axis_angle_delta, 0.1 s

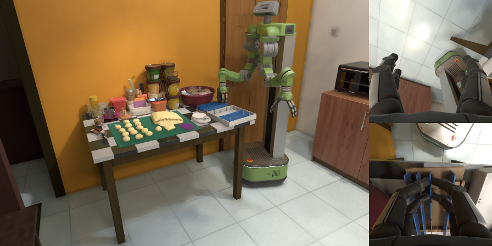R 393 19 46, 1 0 -100, -42 91 -1, 0, tips 18 -6 146, 18 7 146, -18 7 145, -18 -6 145. L 103 588 138, 0 0 -100, 69 -72 0, 126, tips 18 74 147, 18 -74 147, -18 -74 147, -18 74 147. Base. Camera 853 2129 754, -5 -92 -39, -100 7 -4

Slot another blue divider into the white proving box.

right position: 0.0 0.0 0.4; thumb: 0.0 1.8 -1.1; index: 0.0 -2.8 -1.7; middle: 0.0 -2.6 -1.6; ring: 0.0 2.6 -1.5
left position: 0.0 0.0 0.0; rotation: -0.91 0.41 0.02 0.1
base: 0.0 0.0 0.0
